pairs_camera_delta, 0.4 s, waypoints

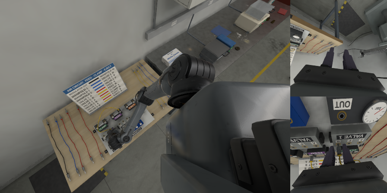R -270 278 849, -39 -5 92, -69 68 -26, 26. L -155 592 565, -68 24 69, -24 82 -52, 31. Base. Head -87 67. Camera 965, 0 -39 -92

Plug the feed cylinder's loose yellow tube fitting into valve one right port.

R: position x=-1 y=-6 z=-11 rotation rx=-5.4 ry=+3.0 rz=-1.2 | L: position x=+0 y=+0 z=+0 | base forward=+0 left=+0 turn_left=+0.0
